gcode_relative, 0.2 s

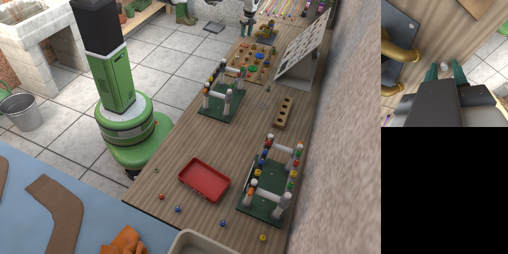R 543 628 15, 0 -1 -100, -71 -70 0, 39. Base. Camera 895 -963 837, -29 61 -74, 90 43 1

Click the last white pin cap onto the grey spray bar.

G91 G1 X0.0 Y0.0 Z0.0 A0.0 B0.0 C0.0 S0.0
